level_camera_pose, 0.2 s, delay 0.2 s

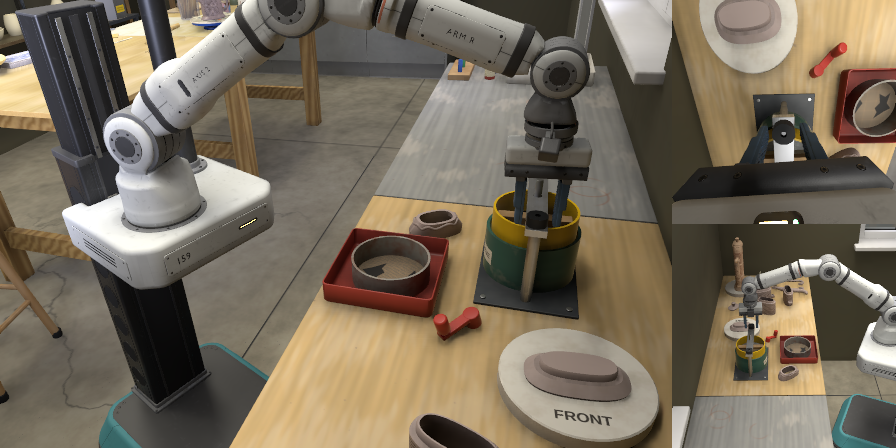R 282 427 714, 0 100 0, -97 0 25, 44. Base. Camera 594, -3 51 86, 100 6 0
R571607429500600500403500525044 B500500500

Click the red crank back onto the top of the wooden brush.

R570600428501600501404501528044
